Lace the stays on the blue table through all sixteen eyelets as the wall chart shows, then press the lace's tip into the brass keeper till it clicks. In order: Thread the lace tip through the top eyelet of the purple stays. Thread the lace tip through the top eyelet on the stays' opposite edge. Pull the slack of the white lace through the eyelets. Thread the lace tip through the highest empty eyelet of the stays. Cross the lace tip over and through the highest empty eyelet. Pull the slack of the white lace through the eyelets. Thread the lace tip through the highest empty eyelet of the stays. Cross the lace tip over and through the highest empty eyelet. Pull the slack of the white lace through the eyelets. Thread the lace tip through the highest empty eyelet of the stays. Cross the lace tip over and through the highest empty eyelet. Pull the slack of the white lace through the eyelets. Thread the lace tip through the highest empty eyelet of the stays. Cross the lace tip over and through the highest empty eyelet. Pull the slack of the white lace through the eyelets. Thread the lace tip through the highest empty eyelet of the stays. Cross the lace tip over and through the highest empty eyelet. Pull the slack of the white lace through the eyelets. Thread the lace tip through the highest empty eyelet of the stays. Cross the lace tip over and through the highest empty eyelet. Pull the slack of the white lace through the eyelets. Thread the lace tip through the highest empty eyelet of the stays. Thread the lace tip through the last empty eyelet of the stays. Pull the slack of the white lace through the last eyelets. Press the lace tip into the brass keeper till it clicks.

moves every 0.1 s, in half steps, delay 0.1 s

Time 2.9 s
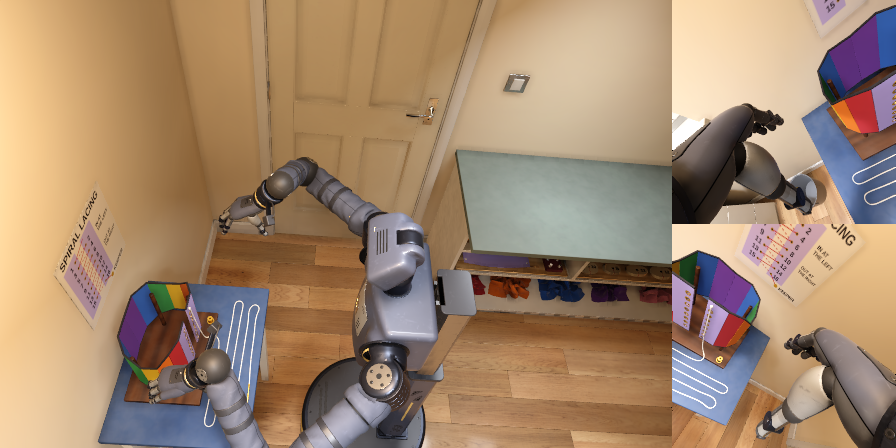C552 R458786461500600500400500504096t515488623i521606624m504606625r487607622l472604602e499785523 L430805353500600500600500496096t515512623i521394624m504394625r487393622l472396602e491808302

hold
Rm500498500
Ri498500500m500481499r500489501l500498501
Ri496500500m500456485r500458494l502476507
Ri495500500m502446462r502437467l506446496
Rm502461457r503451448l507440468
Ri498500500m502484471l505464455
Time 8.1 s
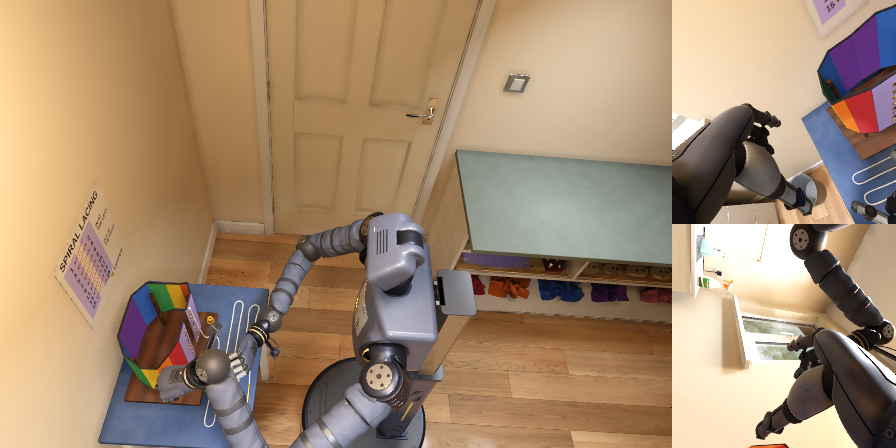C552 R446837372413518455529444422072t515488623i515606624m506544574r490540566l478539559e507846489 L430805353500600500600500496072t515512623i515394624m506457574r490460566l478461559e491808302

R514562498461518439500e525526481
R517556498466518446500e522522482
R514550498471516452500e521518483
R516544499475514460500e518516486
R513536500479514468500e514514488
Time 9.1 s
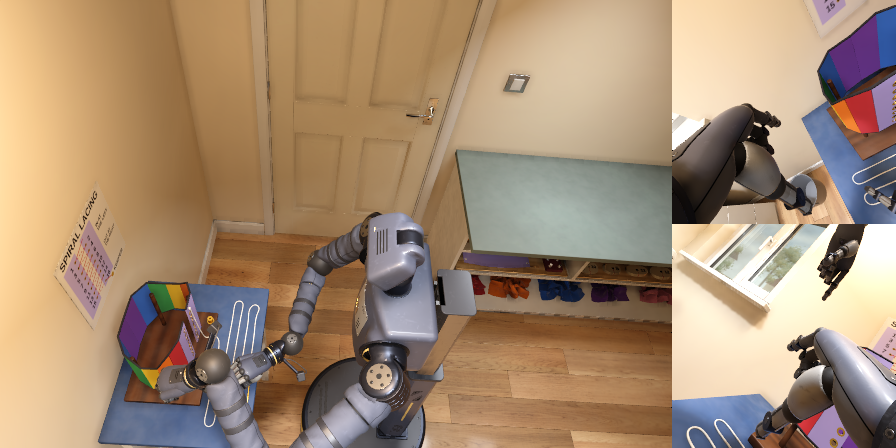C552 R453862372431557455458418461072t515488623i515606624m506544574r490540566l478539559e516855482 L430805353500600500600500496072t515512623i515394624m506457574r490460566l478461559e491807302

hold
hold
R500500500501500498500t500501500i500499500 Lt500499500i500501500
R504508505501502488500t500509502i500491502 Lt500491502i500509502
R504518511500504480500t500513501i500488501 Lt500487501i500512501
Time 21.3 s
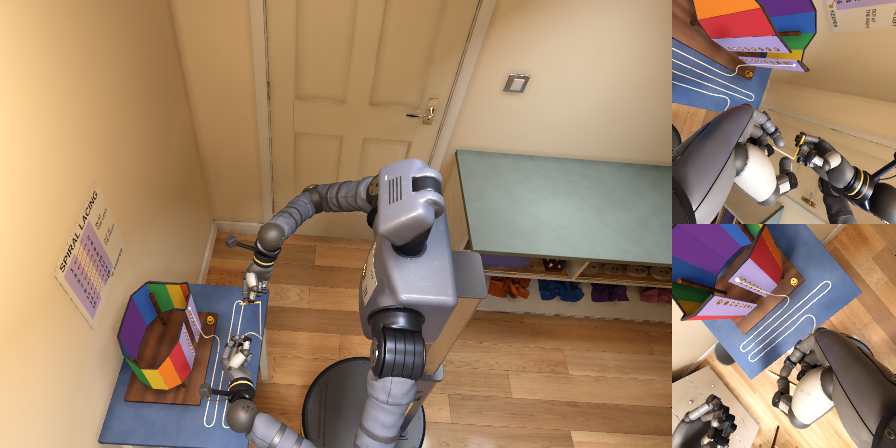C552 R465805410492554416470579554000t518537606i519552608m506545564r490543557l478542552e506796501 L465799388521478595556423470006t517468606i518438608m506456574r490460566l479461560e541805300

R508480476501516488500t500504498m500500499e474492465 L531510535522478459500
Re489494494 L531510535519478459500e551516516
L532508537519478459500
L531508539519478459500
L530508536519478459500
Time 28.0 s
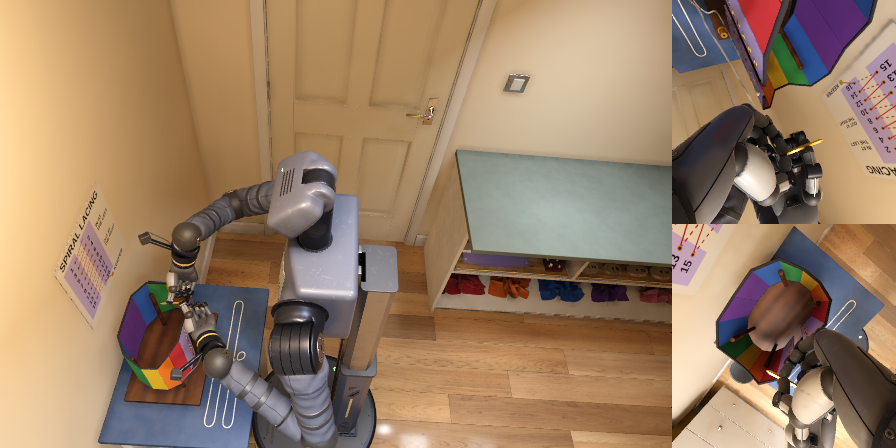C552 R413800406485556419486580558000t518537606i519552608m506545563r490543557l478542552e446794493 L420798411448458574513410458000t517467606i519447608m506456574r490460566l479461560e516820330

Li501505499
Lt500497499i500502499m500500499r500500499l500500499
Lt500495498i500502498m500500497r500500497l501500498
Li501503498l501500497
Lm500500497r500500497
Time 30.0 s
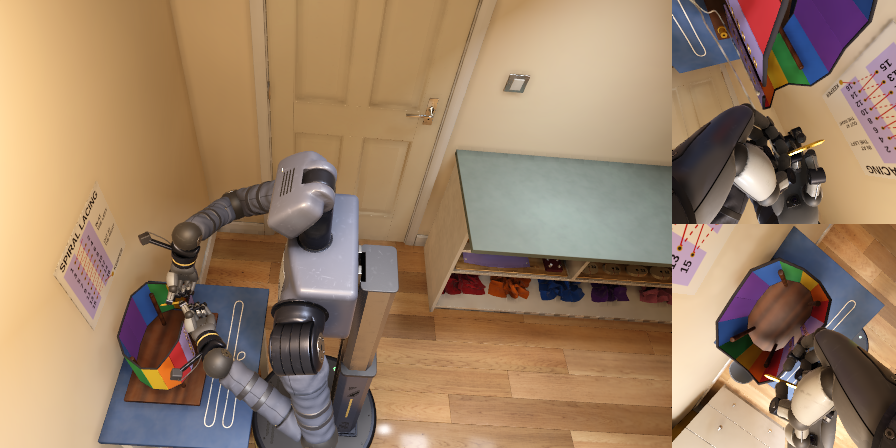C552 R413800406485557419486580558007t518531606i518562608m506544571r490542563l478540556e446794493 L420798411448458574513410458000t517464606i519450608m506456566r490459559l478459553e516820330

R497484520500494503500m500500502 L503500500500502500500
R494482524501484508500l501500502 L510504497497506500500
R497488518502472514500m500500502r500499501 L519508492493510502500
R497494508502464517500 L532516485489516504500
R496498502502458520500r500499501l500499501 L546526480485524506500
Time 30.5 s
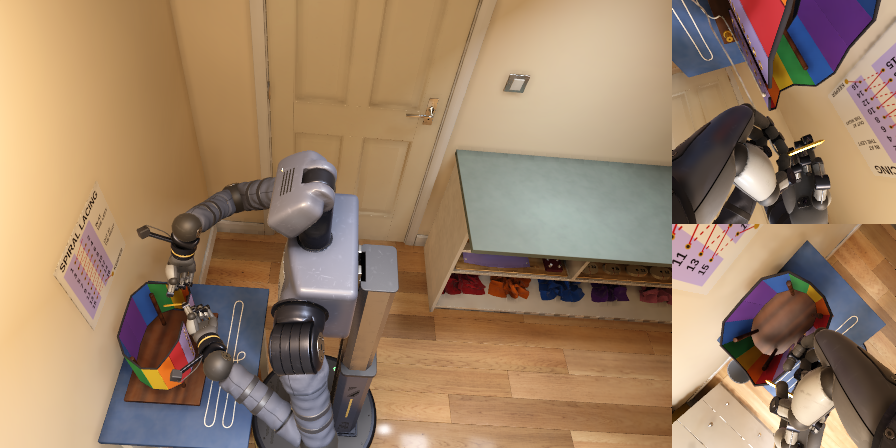C552 R413797411493557418471578556006t518532606i518562608m506543574r490541565l479540559e447792498 L423799410452460578512409460000t517464606i519450608m506456566r490459559l478459553e516819327

R496500499504456521500r500499501 L547542478485526506500
R497500498503454522500 L542558482488522503500
R496500499503454522500 L529576489492516501500
R496502499503454522500 L515588497
R496502499503456522500 L506586499497504500500
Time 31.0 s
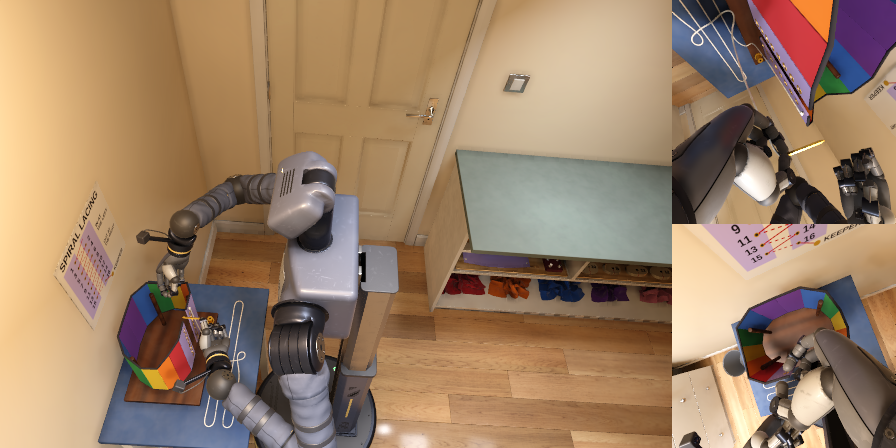C552 R413797410515560422437567539006t518532606i518562608m506543574r490540566l478539560e448789504 L434814406469467589508406468000t517464606i519450608m506456566r490459559l478459553e518811311

R497500498501456521500 L500572500
R497498498503454522500 L494556498499500502500
R498500496503454522500 L493544499
R498500496504454521500 L494526501
R497500498504456521500e494482508 L497510500
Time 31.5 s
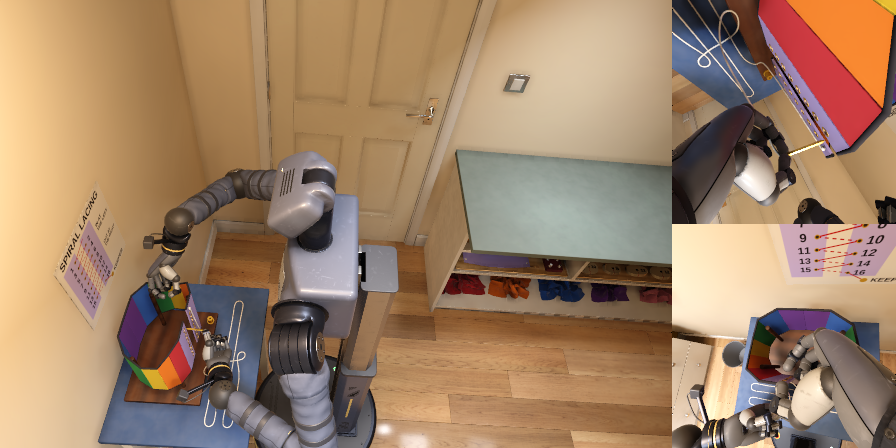C552 R412797410533567434414551509006t518532606i518562608m506543574r490540566l478539560e448786507 L433831406470468590509405469000t517464606i519450608m506456566r490459559l478459553e518812313

R497500498503456522500
R498500496503454522500
R501500496503454522500
R499498494503454522500
R498498496503454522500
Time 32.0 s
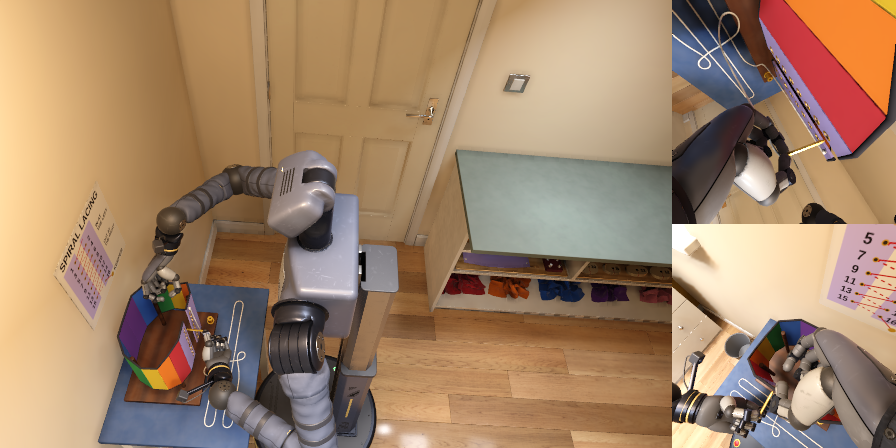C552 R412798410543577452410533473006t518532606i518562608m506543574r490540566l478539560e446783508 L433831406470468590508405469000t517464606i519450608m506456566r490459559l478459553e518812314

R499498494501456521500
R501500496503456522500
R501500496503454522500
R501500496503454522500
R502500497503454522500
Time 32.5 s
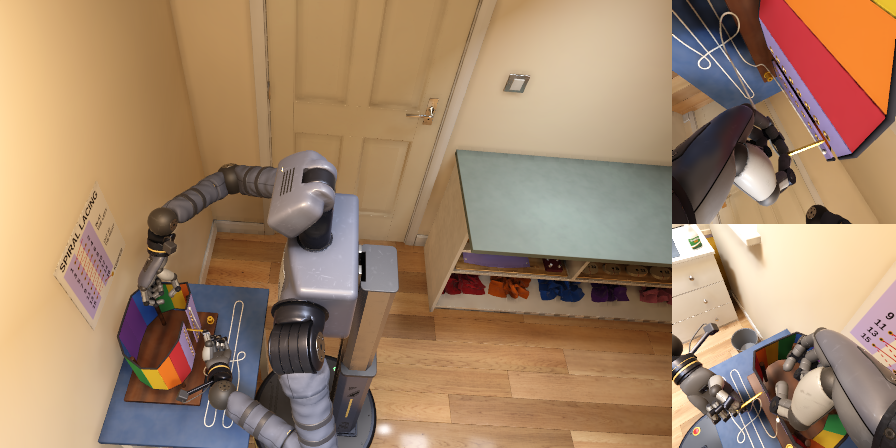C552 R412798409542587473424517438006t518532606i518562608m506543574r490540566l478539560e443780507 L433831406470468590508405469000t517464606i519450608m506456566r490459559l478459553e518812314

R502498497503454522500
R502500497504456521500
R502500497504456521500
R501500496503454522500
R504500495503454522500
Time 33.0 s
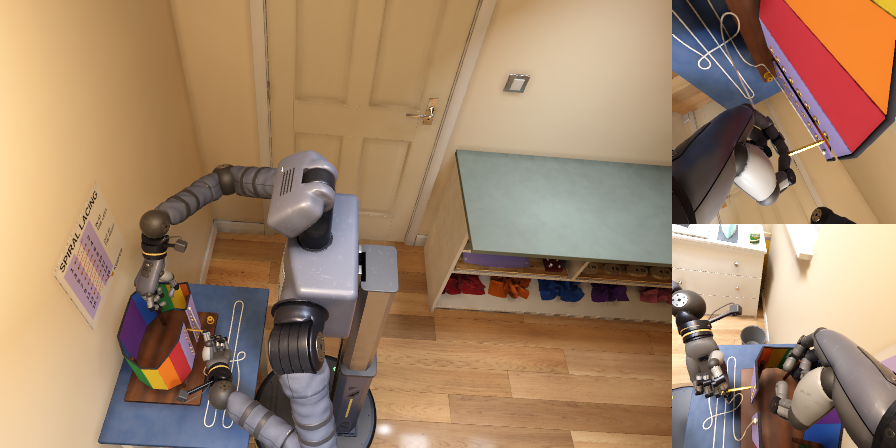C552 R412798409531595491453507412006t518532606i518562608m506543574r490540566l478539560e440778503 L433831406470468590508405469000t517464606i519450608m506456566r490459559l478459553e518812314

R502502497503456522500
R504506498503458522500
R505516496503460525500
R508538496504468531500
R510564497503480538500
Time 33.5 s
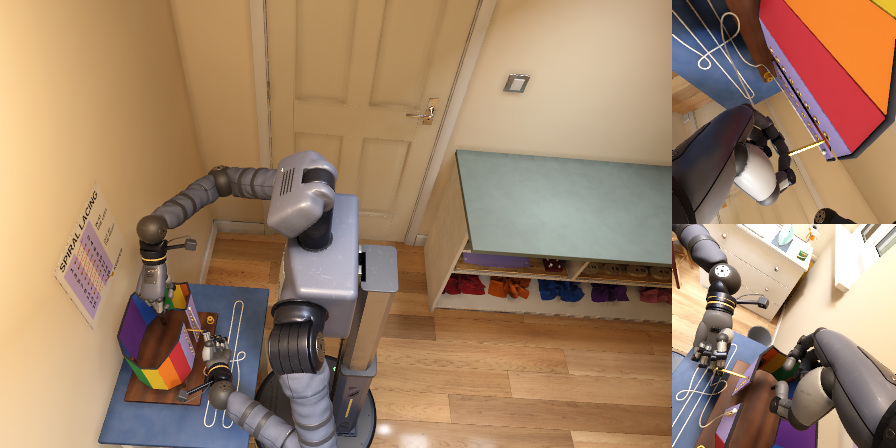C552 R412801408510599503490504401006t518532606i518562608m506543574r490540566l478539560e438776500 L433831406470468590508405469000t517464606i519450608m506456566r490459559l478459553e518812314

R508558499501490531500
R506528499 L502500501
R503506500499498504500
hold
R498500499
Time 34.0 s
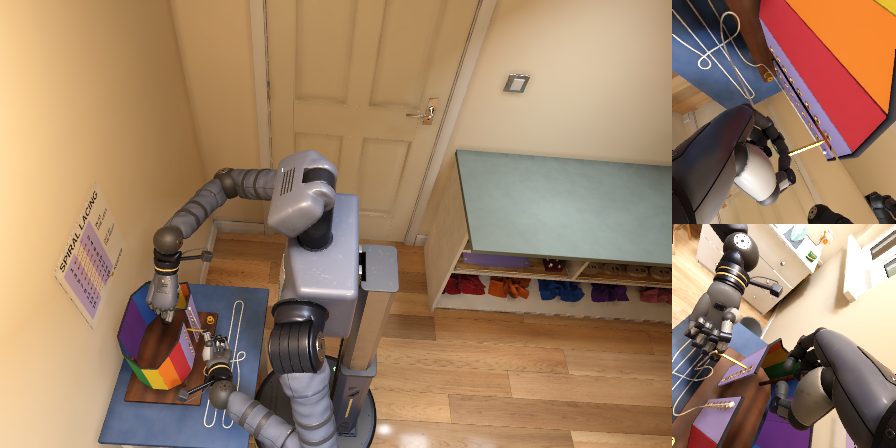C552 R413810408492600504496503400006t518532606i518562608m506543574r490540566l478539560e441781502 L433831406470468590508405469000t517464606i519450608m506456566r490459559l478459553e518812314

hold
hold
hold
R488510496501502483500 L501502498501500496500
R475522490503504467500 L501504496501500493500
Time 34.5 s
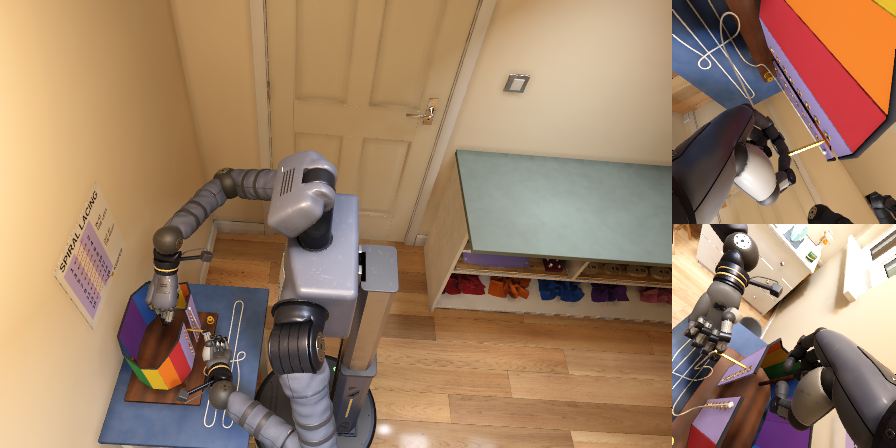C552 R413810408493600504496503400006t518532606i518562608m506543574r490540566l478539560e441781502 L433831406470468590508405469000t517464606i519450608m506456566r490459559l478459553e518812314

R468528485503502460500
R470530487503502460500
R471530488503502460500 L496498499
R475530490503502464500 L494498501
R486536492502502474500 L489498501
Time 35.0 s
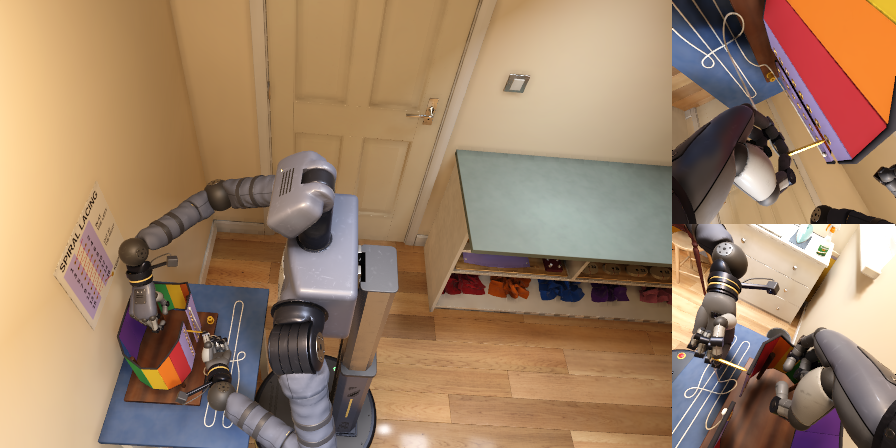C552 R406818405530595506496508400006t518532606i518562608m506543574r490540566l478539560e436782491 L432832405469469590505405469000t517464606i519450608m506456566r490459559l478459553e518812313

R496540492503502482500 L484498501
R509540492503502490500 L480498500
R518536493502500497500 L477498500
R526526495502498501500 L474498500
R530516498500498503500 L473496502
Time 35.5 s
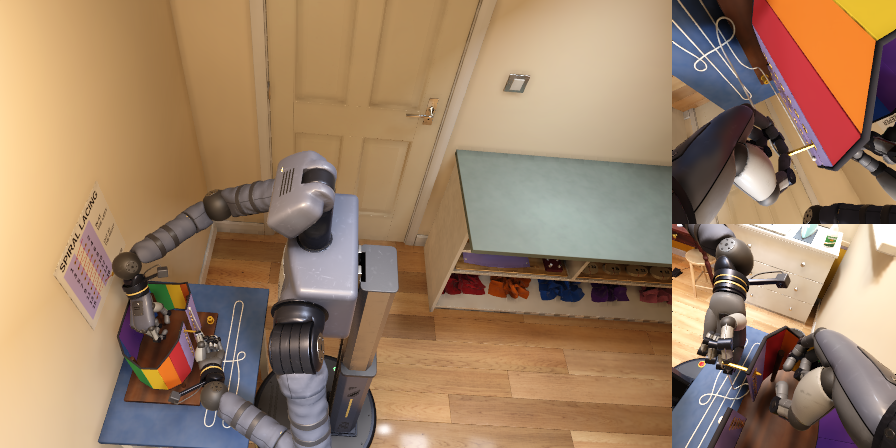C552 R408827403541591508497511401006t518532606i518562608m506543574r490540566l478539560e436785484 L427831405469469590505405469000t517464606i519450608m506456566r490459559l478459553e514813314

R528514499500498503500e506506515 L472496501
R523514500502498501500 L473498502
R514514501 L482498501
R512514501t500504500i501496500
R509508502i501495500
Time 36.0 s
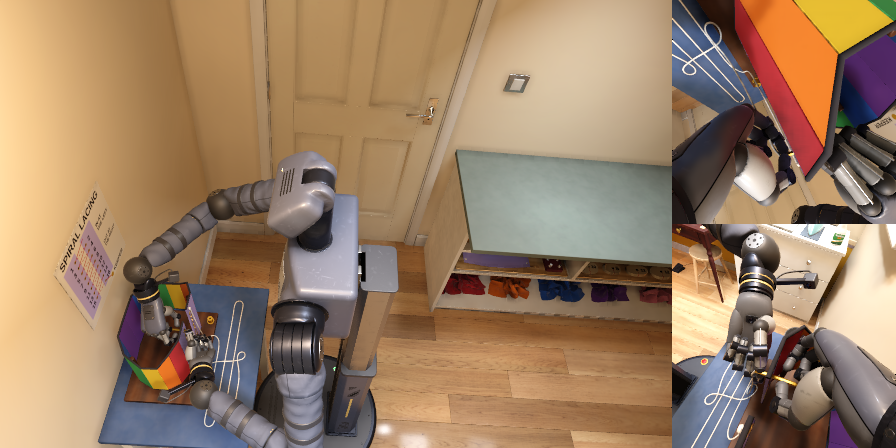C552 R414831403539591510498512401006t518532606i518562608m506543574r490540566l478539560e438787486 L421831405469469590505405469000t517464606i519450608m506456566r490459559l478459553e508815316

Ri500495500 L503500500
Rt500502500i500495500
Ri500495500
Rt500502501i501495500
Rt500503500
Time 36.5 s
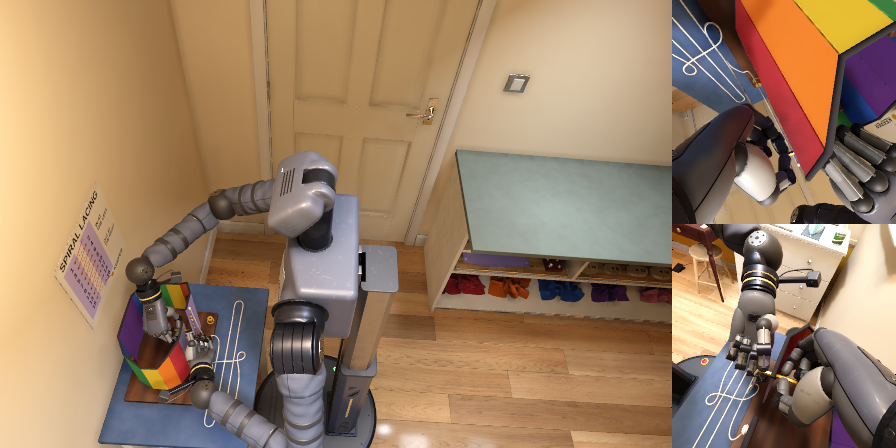C552 R415832403539591510498511401000t518536606i519554608m506543574r490540566l478539560e439788487 L421831405469469590505405469000t517464606i519450608m506456566r490459559l478459553e508815316

R501500498t500499499i500499499
Rt500501498i500497498m500500498r500500498l501500498
Rm500500497r500500497
Rt500503499m500500497r500500497l501500497
Rt500503499m500500497r500500497
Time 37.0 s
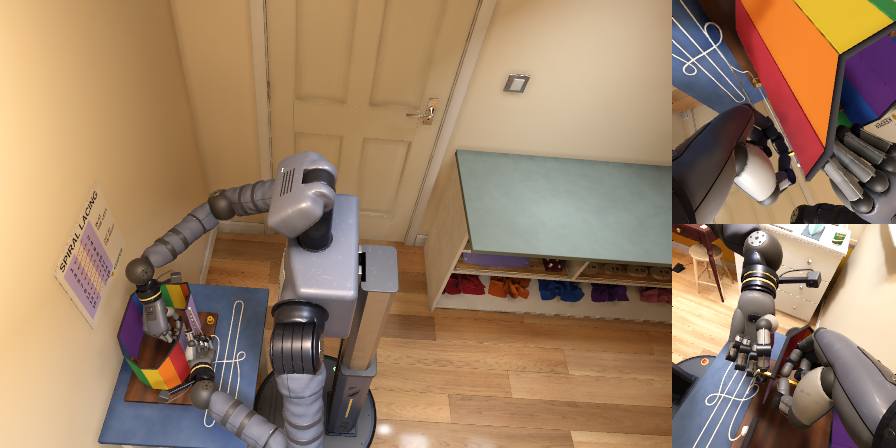C552 R415832403539591510498511401000t518536606i519552608m507544572r490540564l479539558e439788487 L421831405469469590505405469000t517464606i519450608m506456566r490459559l478459553e508815316

Ri500497499m500500497r500500497l500500498
Rt500503499m500500497l500501498
Rm500500497r500501498
Rt501504498i501497498m500500497l500501498
Rm500501498r500501498 Lt500499499i500500499m500500501r500500501l501501501
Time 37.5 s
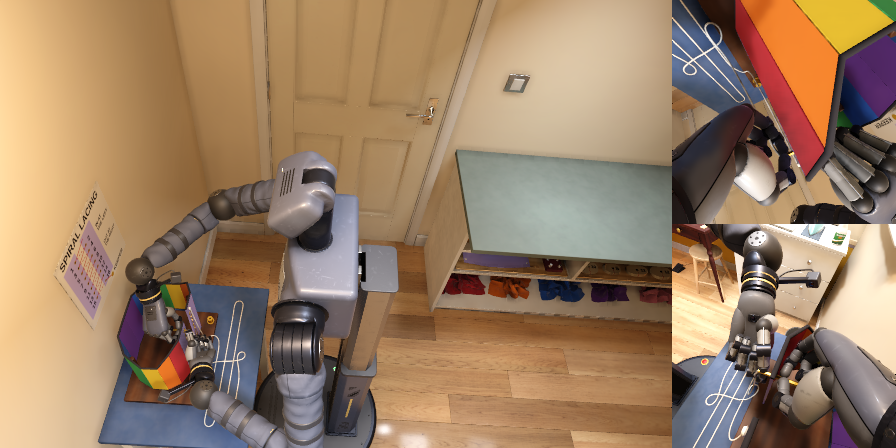C552 R415832403540591510498511401000t518537606i519552608m507544567r490540560l479540555e439788487 L421831405469469590505405469000t517464606i519450608m506456566r490459559l478459553e508815316

Lt500502500i499494500m500500505r500501504l501502503
Lt500504500i499489500m500501507l500501502
Li499489501m500500507l500502503
Li499491501m500500505r500500502l500501503
R497500500 L501500498i499497500r500500502
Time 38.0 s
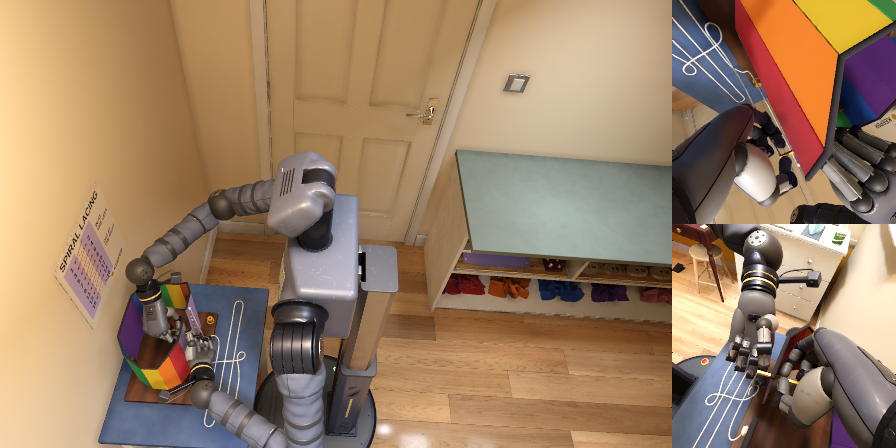C552 R415832403539591510498511401000t518537606i520552608m507545566r490541559l478540553e439788487 L421831405469469590505405469005t517467606i518438608m507457574r490460563l479461557e508815316

R483498502499502494500t500503499i500498499r500501500 L504502485i500501500m499500500r500500502
R469496501500504490500m500499501r500501501 L508500473m500500499r500500502l500499501
R460496502498504496500l501500501 L513490470i500501500
R462492501496502505500m500500502r500500501 L517476475
R469480504497500510500 L521458483505500504500
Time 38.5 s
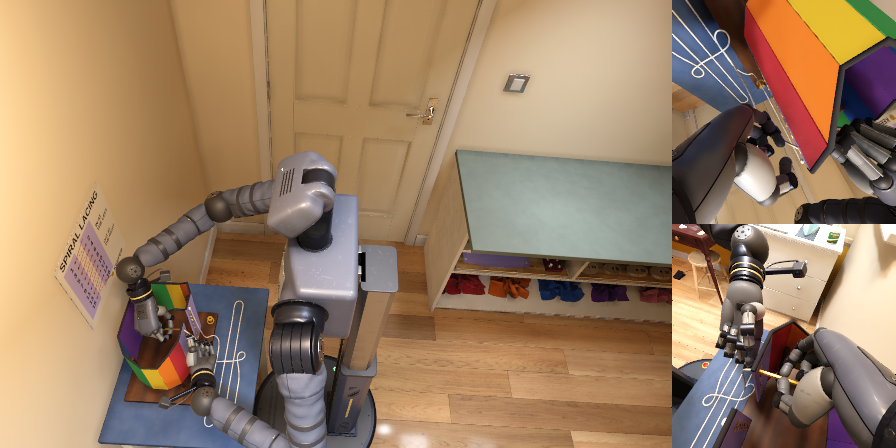C552 R408831403543590508496510401000t518537606i519552608m507544567r490542559l479540554e437787484 L423829400469469590505405469006t517468606i518438608m506457574r490460566l478461559e511813312

R481468505499498512500 L520442490508498506500
R494452508500500510500 L517428498512496507500
R504438508 L510420503514496508500
R511430509501502506500 L501422508514496511500
R515426509502500507500 L493430512513498510500e496508512
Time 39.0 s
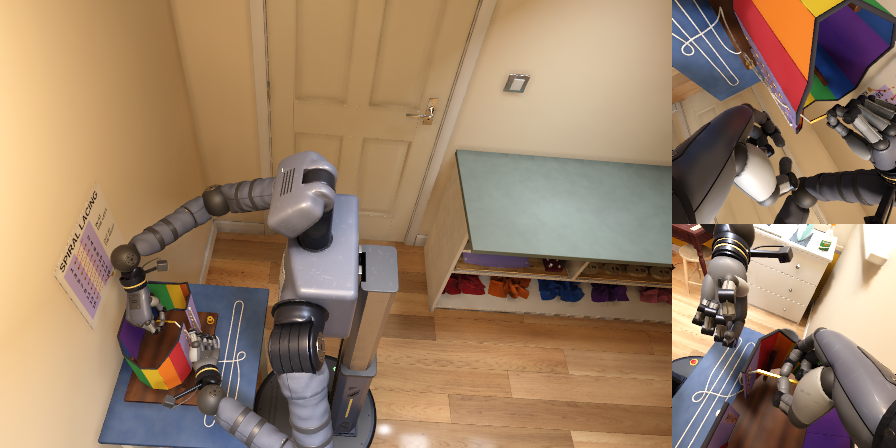C552 R405820405536593507495509401000t518538606i519552608m507544568r490542560l479540554e435782486 L427812399469459586512409461006t517468606i518438608m507457574r490460566l478461559e516809308

R517422508504500505500 L481442515508498506500e481512515
R517422508502502504500 L471456518
R518422509502502504500 L466466521502500501500
R515428509504500505500t501503499i501497498 L466472521502500501500
R511456506502500504500m500500499 L477484513
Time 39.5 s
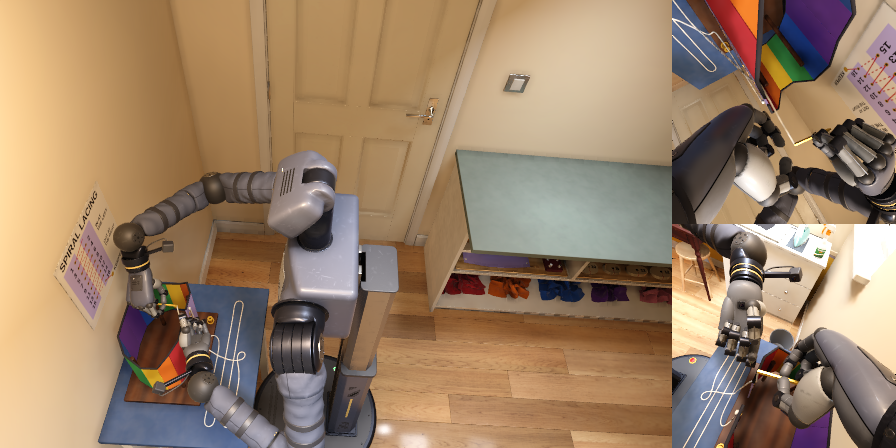C552 R410799407530595509493511401000t518537606i519552608m507544568r490542560l479540554e433775492 L421799403470454583516411456006t517468606i518438608m507457574r490460566l478461559e509812311

R504484501i500496498r500500499l500500499 L492494504
Rt501502499i500497498
Rl500500501
Rm500500501r500500501l500500501
hold
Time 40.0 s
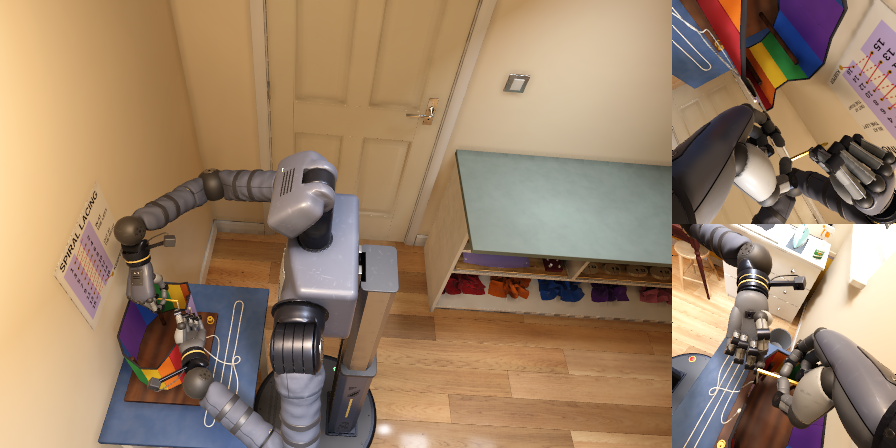C552 R410796407529595509493511401000t518537606i519552608m507544567r490542559l479540554e432772492 L419797404470454583516411456006t517468606i518438608m507457574r490460566l478461559e505813313

hold
L498496509500498497500
L497492518501496493500
L494488521501496493500
L492490519
